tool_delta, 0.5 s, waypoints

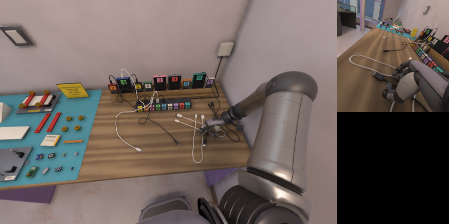R 193 616 314, -21 87 -45, -94 -5 35, 12, tips 14 22 91, 14 57 92, 6 36 62, -8 34 56. Base. Head -15 53. Camera 1482, 0 80 60, 100 0 0

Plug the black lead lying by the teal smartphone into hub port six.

R499503518501500500501t500500500i500500500m500500500r500500501 B500500500 E499500
